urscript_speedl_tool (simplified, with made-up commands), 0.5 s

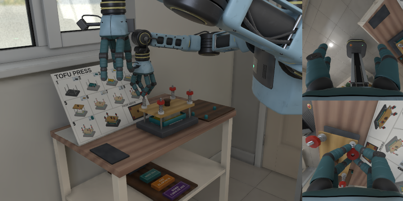R -42 326 1126, 0 100 0, -84 0 54, 6, tips 19 -9 131, 19 13 131, -19 9 131, -19 -10 130. L -89 142 705, 0 100 0, 10 0 99, 112, tips 19 66 131, 19 -66 131, -19 -66 131, -19 66 131. Base. Camera 489, -1 31 95, 100 3 0

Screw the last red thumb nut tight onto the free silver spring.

right: speedl(in_tool([-0.001, 0.000, 0.018, 0.00, 0.00, 0.00]), a=5)
right: rq_move(255)
right: set_thumb([0.000, 0.000, 0.000])
right: set_index([0.000, -0.003, -0.003])
right: set_middle([0.000, 0.000, 0.000])
right: set_ring([0.000, -0.002, 0.001])
left: speedl(in_tool([0.000, 0.000, 0.000, 0.00, 0.00, 0.00]), a=5)
left: rq_move(0)
left: set_thumb([0.000, 0.000, 0.000])
left: set_index([0.000, 0.000, 0.000])
left: set_middle([0.000, 0.000, 0.000])
left: set_ring([0.000, 0.000, 0.000])
set_base([0.000, 0.000, 0.000])
